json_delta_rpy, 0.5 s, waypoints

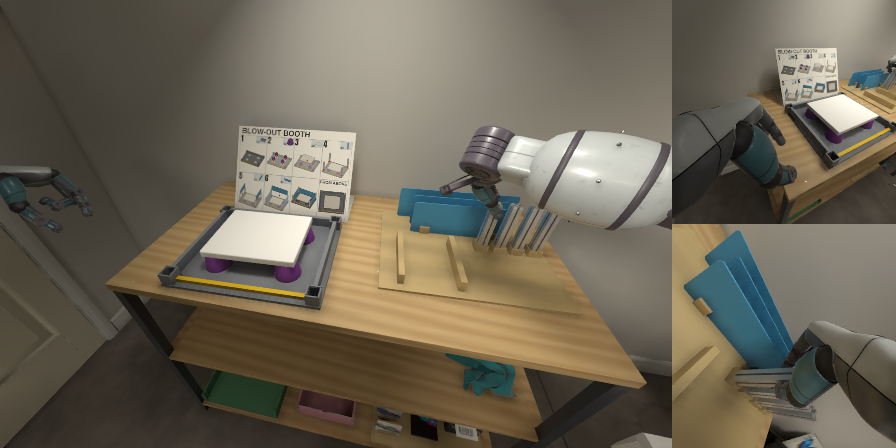R 761 -526 147, -18 -55 -81, 95 -31 0, 6, tips 22 39 153, 24 78 154, 9 54 86. L 824 522 189, -28 -50 -82, -87 49 0, 25, tips 22 -26 154, 22 -90 155, 9 -54 93. Base. Head -9 36. Camera 232 -13 535, 80 -12 -59, -15 -99 0

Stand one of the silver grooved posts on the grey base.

{"right": {"position": {"x": 0.1, "y": -0.1, "z": 14.0}, "rotation": {"roll": 0.6, "pitch": 0.4, "yaw": 0.0}, "grip": 0.00, "thumb": {"thumb_x": 0.9, "thumb_y": 12.8, "thumb_z": -3.4}, "index": {"index_x": 1.9, "index_y": -13.0, "index_z": -4.0}, "middle": {"middle_x": 0.0, "middle_y": 0.1, "middle_z": -5.5}}, "left": {"position": {"x": -0.1, "y": -0.2, "z": 0.3}, "grip": 0.22, "thumb": {"thumb_x": -0.2, "thumb_y": 0.0, "thumb_z": 0.0}, "index": {"index_x": -0.2, "index_y": -0.1, "index_z": 0.0}, "middle": {"middle_x": -0.1, "middle_y": 0.0, "middle_z": -0.1}}, "base": {"forward": 0.8, "left": 0.0, "turn_left": 0.0}, "head": {"pan": -0.1, "tilt": 0.0}}
